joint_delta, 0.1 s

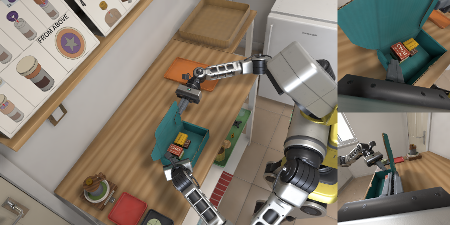R joints 60 27 -60 69 -44 52 -78, 564 6 156, 11 98 -14, 99 -11 0, 4. L joints 27 49 -22 106 -104 61 -24, 515 206 79, 50 -58 -64, -76 -64 -2, 0. Torso joints 428. Base. Camera 134 677 1203, 36 -49 -79, -90 -40 -16

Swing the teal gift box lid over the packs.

R500496498500499496504497 L505497495496504507501501 B500500500
